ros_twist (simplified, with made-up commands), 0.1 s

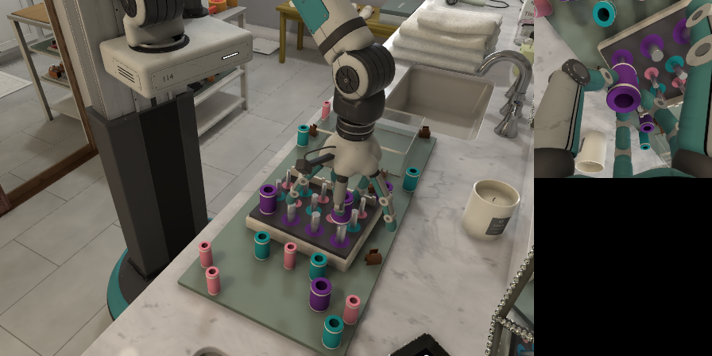R 647 -2 157, 0 0 -100, -42 91 0, 28, tips 0 -22 145, 91 -29 145, 13 18 146, -13 18 146, -91 -29 144. Base. Camera 971 -500 672, -57 54 -62, 69 73 0

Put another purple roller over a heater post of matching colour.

twist: {linear: {x: 0.005, y: 0.005, z: -0.005}, angular: {x: 0.00, y: 0.00, z: 0.00}}
gripper: {position: 0.014}
thumb: {thumb_x: 0.000, thumb_y: 0.000, thumb_z: 0.000}
index: {index_x: 0.000, index_y: 0.000, index_z: 0.000}
middle: {middle_x: 0.000, middle_y: 0.000, middle_z: 0.000}
ring: {ring_x: 0.000, ring_y: 0.000, ring_z: 0.000}
little: {little_x: 0.000, little_y: 0.000, little_z: 0.000}
cmd_vel: {linear: {x: 0.000, y: 0.000}, angular: {z: 0.00}}
